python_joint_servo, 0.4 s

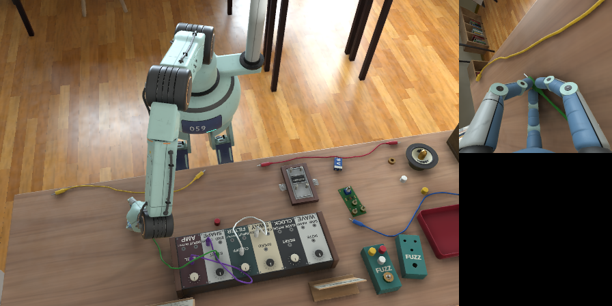R joints 18 53 83 -27 71 -27, 370 -253 12, -60 -29 -74, 66 33 -67, 9, tips 0 -14 147, 12 2 145, -12 2 144. Torso joints 263. Base. Camera 1058 -99 1199, -58 12 -80, 18 98 1
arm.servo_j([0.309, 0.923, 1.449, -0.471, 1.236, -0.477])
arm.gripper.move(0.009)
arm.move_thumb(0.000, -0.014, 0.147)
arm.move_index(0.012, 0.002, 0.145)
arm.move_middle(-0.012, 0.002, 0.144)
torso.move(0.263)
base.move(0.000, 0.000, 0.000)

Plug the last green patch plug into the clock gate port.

arm.servo_j([0.279, 0.810, 1.551, -0.522, 1.212, -0.371])
arm.gripper.move(0.000)
arm.move_thumb(0.000, -0.008, 0.144)
arm.move_index(0.004, 0.002, 0.142)
arm.move_middle(-0.006, 0.003, 0.142)
